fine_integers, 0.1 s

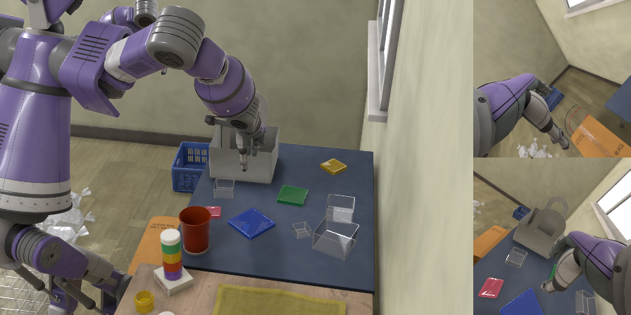R 247 -459 160, 1 0 -100, 98 21 1, 58, tips 15 11 125, 24 83 126, 7 84 125, -10 40 66. L 516 -68 247, 0 0 -100, -100 0 0, 96, tips 15 12 123, 21 -106 124, 4 -106 125, -13 -107 122. Camera -906 -1020 958, 76 39 -53, 46 -89 0
24672,-45912,15977,19687,24349,71,5787,1475,1069,12453,2353,8327,12557,664,8384,12537,-1049,4000,6583,51594,-6809,24729,22171,-22219,17,9600,1509,1201,12308,2107,-10571,12422,399,-10625,12528,-1252,-10685,12156

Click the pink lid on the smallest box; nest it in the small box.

21695,-43393,13077,18276,25428,80,5666,1503,1083,12449,2353,8179,12557,670,8292,12537,-1074,4002,6613,51593,-6818,24743,22179,-22225,16,9600,1509,1201,12308,2107,-10571,12422,399,-10625,12528,-1252,-10685,12156
